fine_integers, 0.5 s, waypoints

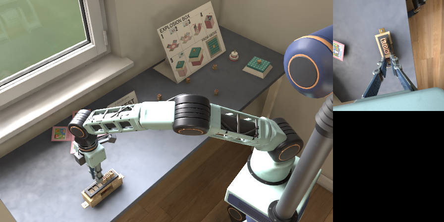R 510 372 116, 0 1 -100, -99 11 0, 15. Base. Camera -90 722 1108, 44 -55 -71, -78 -62 0
51044,37238,11637,-20906,23370,35,1457,0,0,0

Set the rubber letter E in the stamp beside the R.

51111,37172,9523,-21012,23316,-48,0,-48,11,0
